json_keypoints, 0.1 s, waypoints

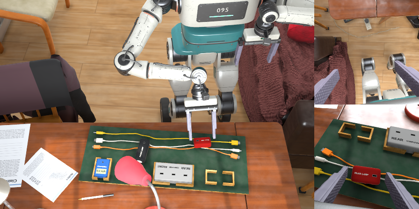R 544 -116 812, 64 2 -77, -5 -100 -7, 86. L 300 120 986, 0 0 -100, 0 -100 0, 128. Base. Camera 1251 -366 2113, -56 5 -83, 9 100 0
{"right": {"points": [467.0, -119.0, 904.1, 546.3, -63.5, 815.5, 541.4, -169.2, 808.4]}, "left": {"points": [300.3, 120.0, 1106.1, 300.3, 46.0, 986.1, 300.2, 194.0, 986.1]}, "base": [0.0, 0.0, 0.000]}

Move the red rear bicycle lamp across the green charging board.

{"right": {"points": [477.9, -119.2, 890.5, 557.0, -63.0, 802.2, 553.0, -168.8, 795.0]}, "left": {"points": [300.5, 119.9, 1106.1, 300.5, 45.9, 986.1, 300.4, 193.9, 986.1]}, "base": [-0.2, 0.0, 0.000]}
